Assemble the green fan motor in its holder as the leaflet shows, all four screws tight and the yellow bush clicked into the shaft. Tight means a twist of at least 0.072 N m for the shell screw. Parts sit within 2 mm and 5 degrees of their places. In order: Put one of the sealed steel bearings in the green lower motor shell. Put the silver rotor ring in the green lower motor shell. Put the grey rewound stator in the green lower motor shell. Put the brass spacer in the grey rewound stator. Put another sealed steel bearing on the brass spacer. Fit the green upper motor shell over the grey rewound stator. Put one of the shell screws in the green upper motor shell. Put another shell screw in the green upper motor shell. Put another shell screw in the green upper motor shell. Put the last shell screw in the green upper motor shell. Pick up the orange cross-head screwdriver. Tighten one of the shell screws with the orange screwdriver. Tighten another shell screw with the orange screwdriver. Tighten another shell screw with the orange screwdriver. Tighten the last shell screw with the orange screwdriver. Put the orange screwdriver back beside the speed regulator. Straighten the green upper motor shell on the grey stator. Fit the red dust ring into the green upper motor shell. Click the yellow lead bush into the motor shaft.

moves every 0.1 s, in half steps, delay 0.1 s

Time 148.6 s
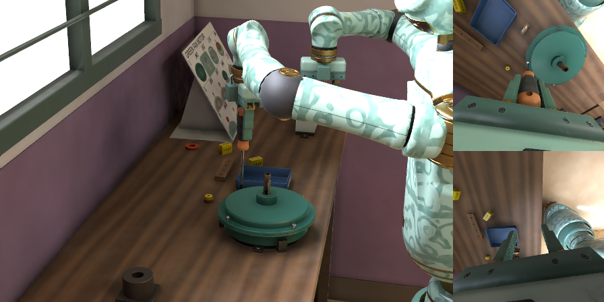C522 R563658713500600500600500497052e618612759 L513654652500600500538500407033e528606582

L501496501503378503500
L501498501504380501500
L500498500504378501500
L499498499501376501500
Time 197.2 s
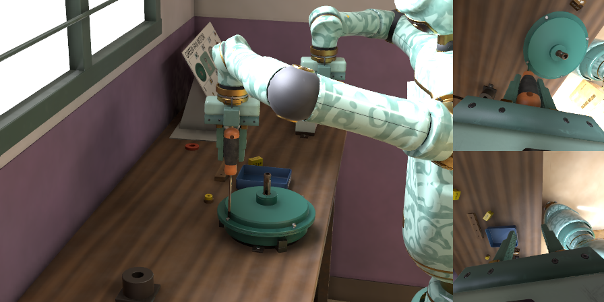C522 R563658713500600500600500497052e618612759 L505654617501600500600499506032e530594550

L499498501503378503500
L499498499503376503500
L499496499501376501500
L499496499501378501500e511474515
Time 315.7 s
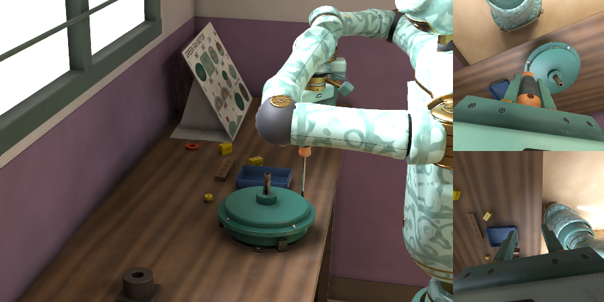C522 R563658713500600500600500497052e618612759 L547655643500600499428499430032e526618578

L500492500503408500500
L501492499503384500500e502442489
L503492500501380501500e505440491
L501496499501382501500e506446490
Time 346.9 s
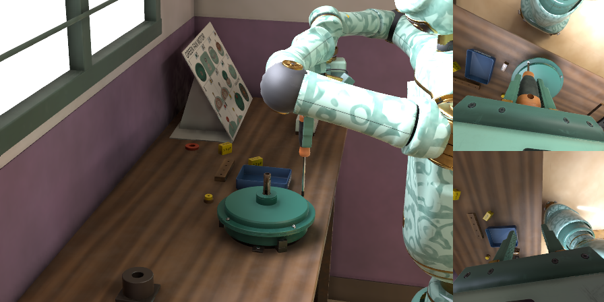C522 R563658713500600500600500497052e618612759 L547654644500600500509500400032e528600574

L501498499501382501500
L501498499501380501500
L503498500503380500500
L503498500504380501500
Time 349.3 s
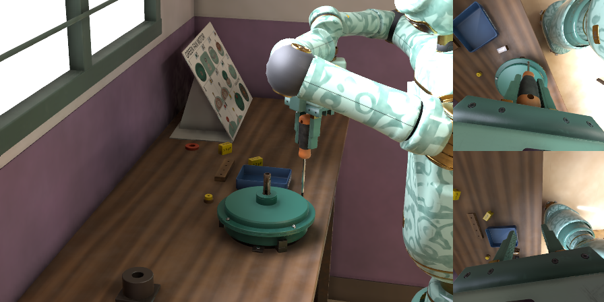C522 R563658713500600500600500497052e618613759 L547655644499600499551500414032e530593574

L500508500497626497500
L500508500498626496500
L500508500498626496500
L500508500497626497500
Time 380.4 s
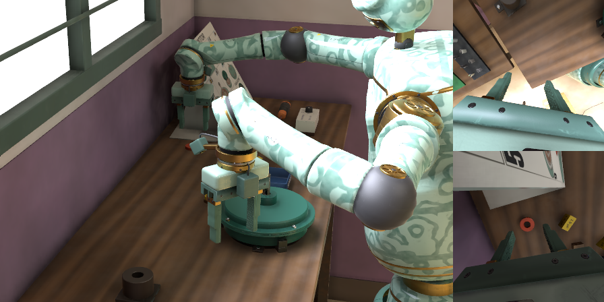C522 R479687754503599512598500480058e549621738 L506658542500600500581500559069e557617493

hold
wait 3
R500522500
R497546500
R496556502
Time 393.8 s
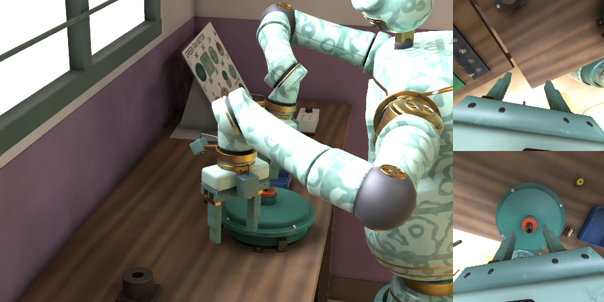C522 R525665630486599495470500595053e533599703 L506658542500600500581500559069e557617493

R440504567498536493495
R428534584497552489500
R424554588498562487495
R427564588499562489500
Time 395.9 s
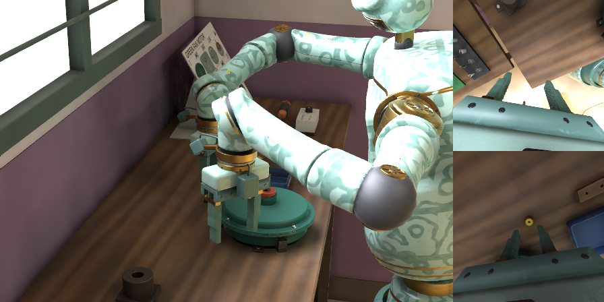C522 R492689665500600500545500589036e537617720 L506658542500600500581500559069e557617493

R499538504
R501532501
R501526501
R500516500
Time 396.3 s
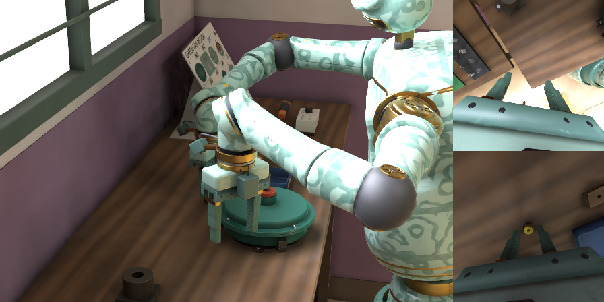C522 R492698666500600500545500589036e536622720 L506658542500600500581500559069e557617493

hold
hold
R503500500500500500473
hold
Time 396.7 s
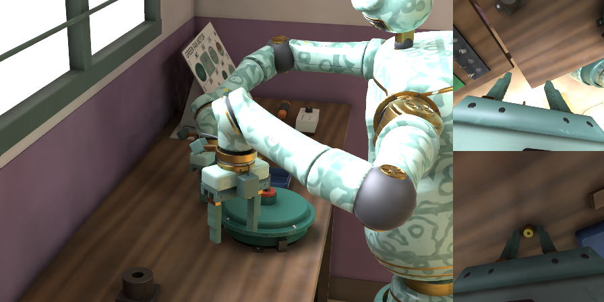C522 R492700666500600500545500589036e536623719 L506658542500600500581500559069e557617493

hold
R500498500
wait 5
R499498501
hold
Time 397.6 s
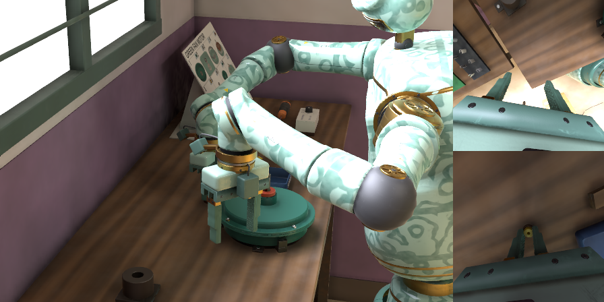C522 R492700666500600500545500589017e536623719 L506658542500600500581500559069e557617493

hold
hold
R500472500
R505440497501498501500
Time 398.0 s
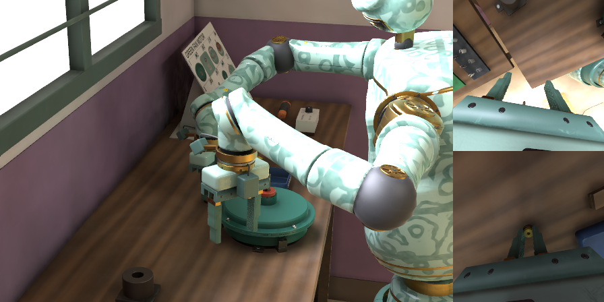C522 R492700666500600500545500589017e536623719 L506658542500600500581500559069e557617493

R527416473500490503500
R549408445498478506500
R561408428498460511500
R570412421499444516500
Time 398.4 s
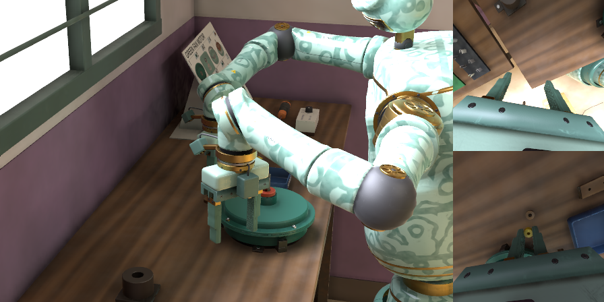C522 R497685661497600499538502592017e537613720 L506658542500600500581500559069e557617493

R574420416501440517500
R576424415502442518500
R572430416504440520500e495450461
R569438419504438520500e495456455
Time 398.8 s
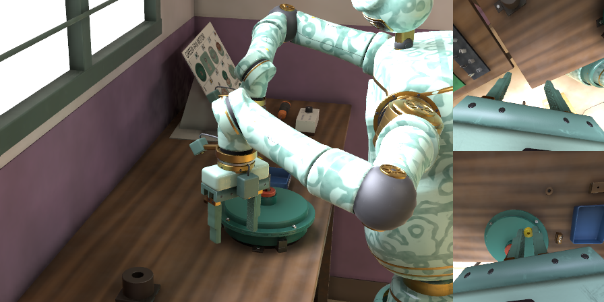C522 R512667644485599496498504600017e537601716 L506658542500600500581500559069e557617493

R557458436502460513500
R543476455502484504500
R521492476
R509496490
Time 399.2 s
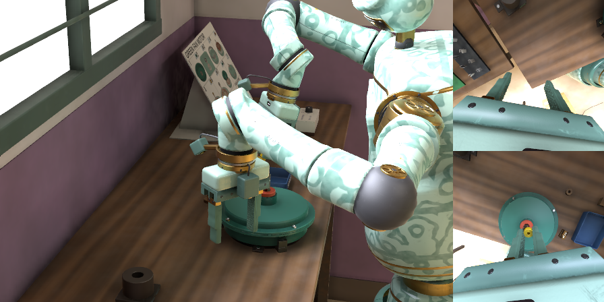C522 R524658631477597493469500595017e536593707 L506658542500600500581500559069e557616493

hold
hold
R500500500
hold
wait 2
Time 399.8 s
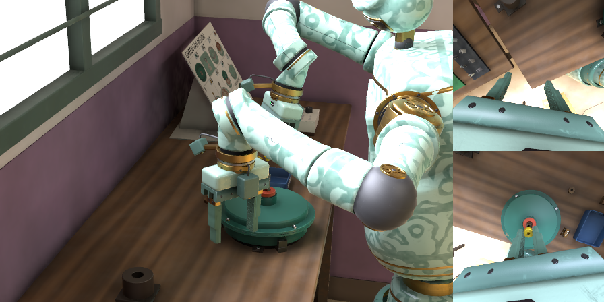C522 R525658630477597493469500595017e536593706 L506658542500600500581500559069e558617493

hold
R500516500499500501500
R499530499
R499534499499500501500
R499526499
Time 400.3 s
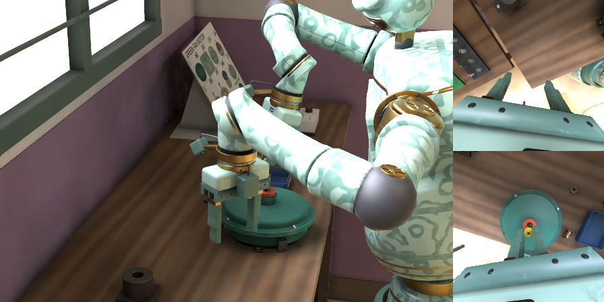C522 R524662630477597492469501595017e535595706 L506658542500600500581500559069e558617493

R500520500
R500516500
hold
hold
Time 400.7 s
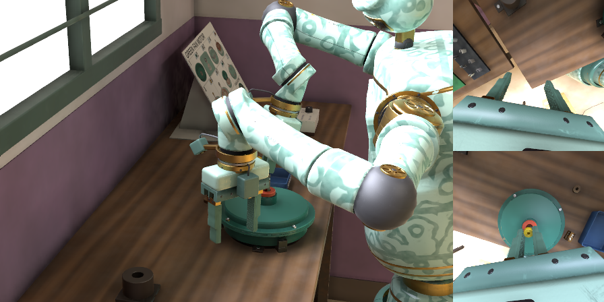C522 R524665630476597492469501595017e534598705 L506658542499600500581500559069e558616493

R500506500500500500500
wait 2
R503504500
R504502501
R504502501
R506504502
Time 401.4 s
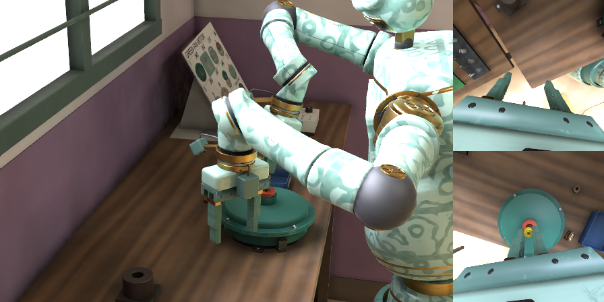C522 R525666630476597492469501595017e534598705 L506658542500600500581500559069e557617493

R506504502
R506504502501500499500
R501502501503500487500
R499502499507500474500
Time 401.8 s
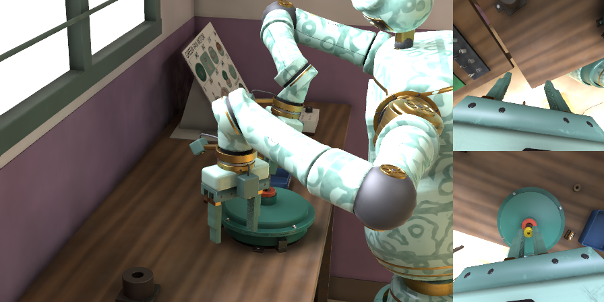C522 R525666630477597492469501595017e534598705 L506658542500600500581500559069e558617493

R499502499509500468500
R496502499510500471500
R499500499506500481500
hold
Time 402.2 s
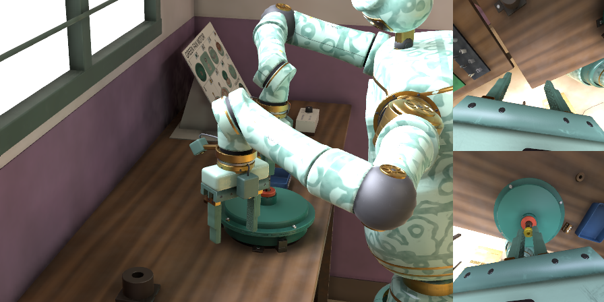C522 R524667630498600499469500595017e533599702 L506658542500600500581500559069e557617493

hold
R500506500
R500510500
R500514500
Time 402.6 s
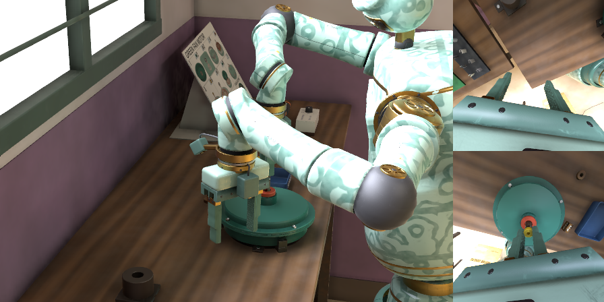C522 R524667630499600499469501595017e533600701 L506658542499600500581500559069e558617493

R500518500
hold
R501516501
hold
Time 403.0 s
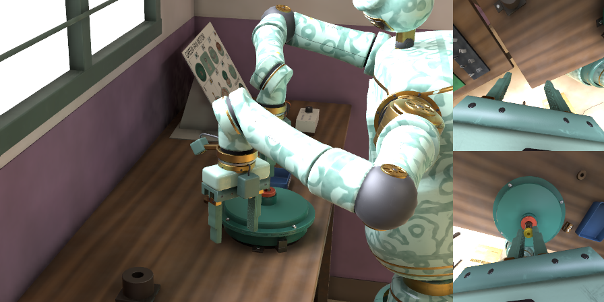C522 R524668630499600499469501595017e533600701 L506658542499600500581500559069e558616493

hold
R500510500
R500504500
R501498501
R501494501
hold
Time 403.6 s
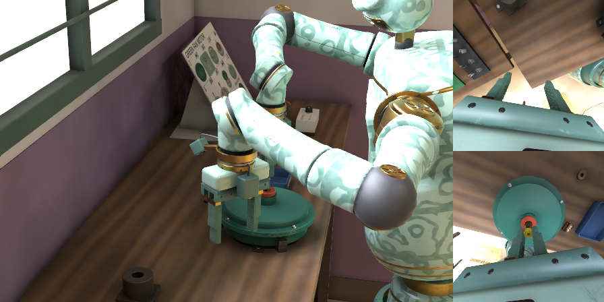C522 R524668630499600499469501595017e533600701 L506658542500600500581500559069e557617493

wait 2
R500498500
hold
R500500500
R500506500
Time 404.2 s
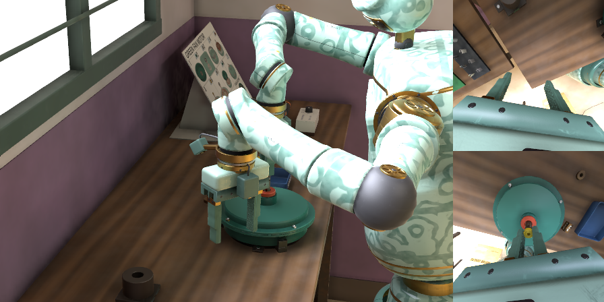C522 R524667630499600499469501595017e533599701 L506658542500600500581500559069e558617493

R500512500
R500512500
R501514501
R501518501
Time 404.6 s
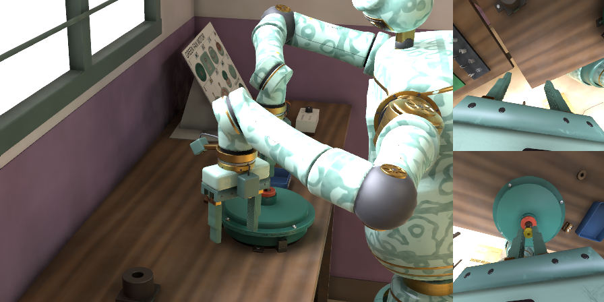C522 R524668630499600499469501595017e533600701 L506658542499600500581500559069e558616493

R500520500
hold
hold
hold
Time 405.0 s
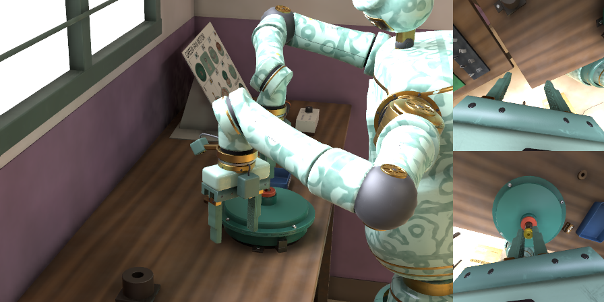C522 R524669630499600499469501595017e532600701 L506658542499600500581500559069e557616493

R501508501
R501504501
R500498500
R500494500
hold
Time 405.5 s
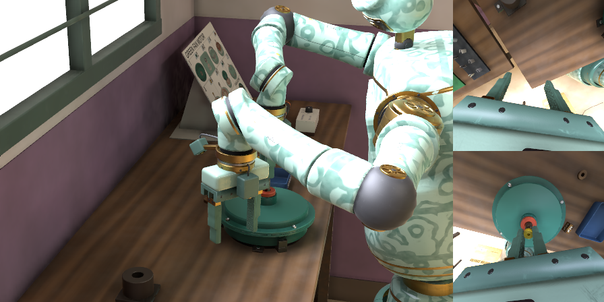C522 R524669630499600499469501595017e532600701 L506658542500600500581500559069e557617493

hold
hold
R501496501
R501498501500500500523
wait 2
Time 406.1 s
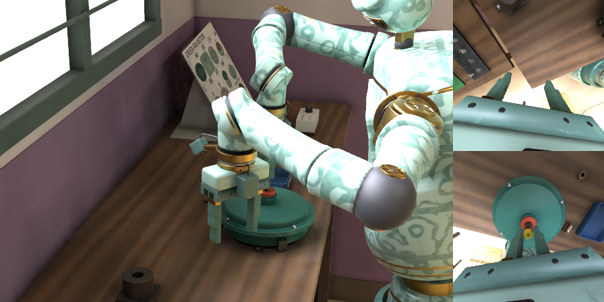C522 R524669630499600499469501595037e532600701 L506658542500600500581500559069e558617493

hold
R500498500
R501478499
R505460507
R512456543500508500500
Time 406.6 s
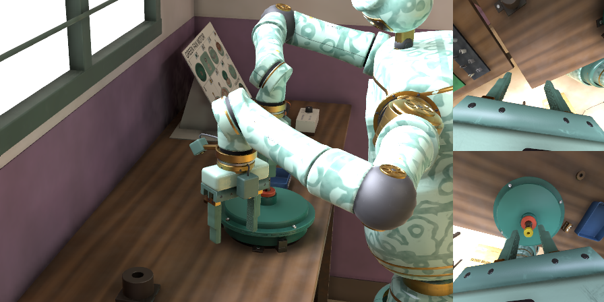C522 R524665630499600499469501595040e533599701 L506658542500600500581500559069e558617493

R519462584500518500500e532484585
R525472613500534500500
R527486626501550499500
R530492631501554499500
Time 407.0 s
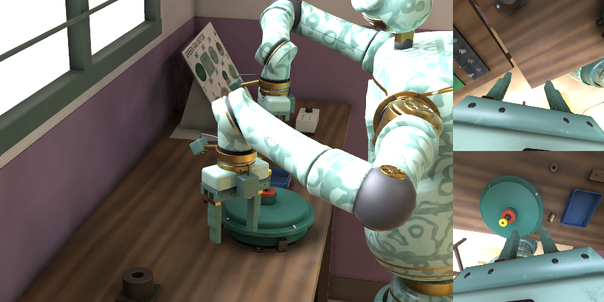C522 R528658648499600499487501599040e539595716 L506658542500600500581500559069e557617493

R532498630501548499500
R530500631501546499500
R530500631501546499500
R530500631501546499500
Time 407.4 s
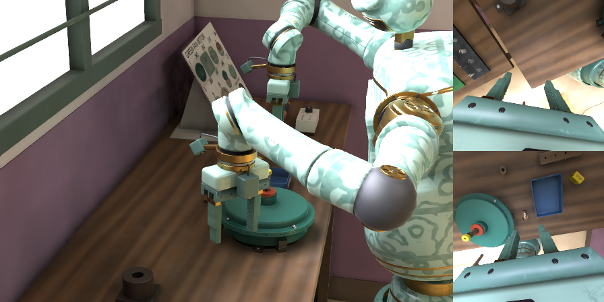C522 R533658675499600499522501597040e556597741 L506658542500600500581500559069e558617493

R532500630501544499500
R530500631501544499500
R530500629501544499500
R526500612503540497500
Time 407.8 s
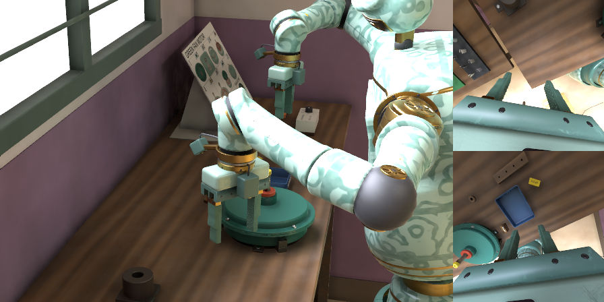C522 R539658703499600499552502585040e582603758 L506658542500600500581500559069e558617493

R522500589503532497500
R513500552503518500500
R504500520503506500500
hold
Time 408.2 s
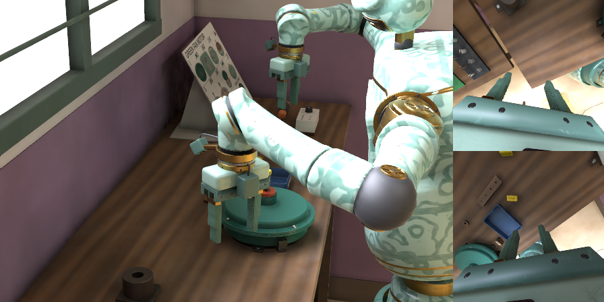C522 R542658718499600499567501574040e599609763 L506658542500600500581500559069e557617493

hold
hold
hold
hold
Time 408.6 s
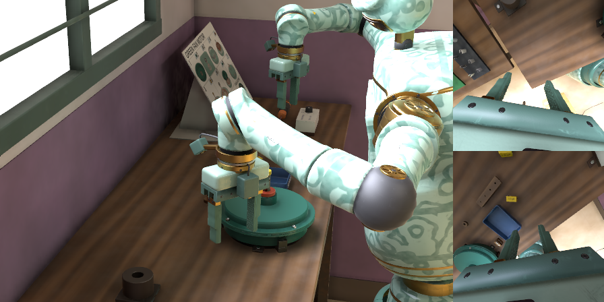C522 R542658718500600500567500574040e599609763 L506658542500600500581500559069e557617493

hold
hold
hold
hold
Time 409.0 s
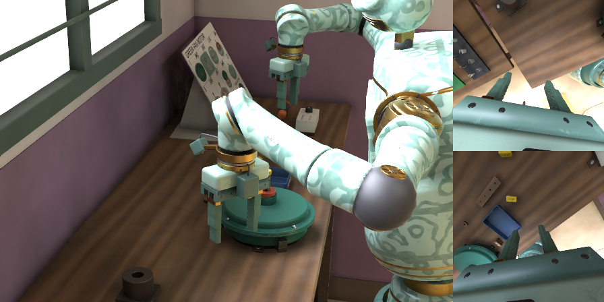C522 R542658718500600500567500574040e599609763 L506658542500600500581500559069e557617493

hold
hold
hold
hold
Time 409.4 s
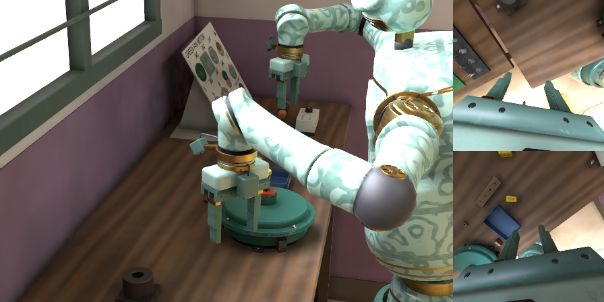C522 R542658718500600500567500574040e599609763 L506658542500600500581500559069e557617493

done
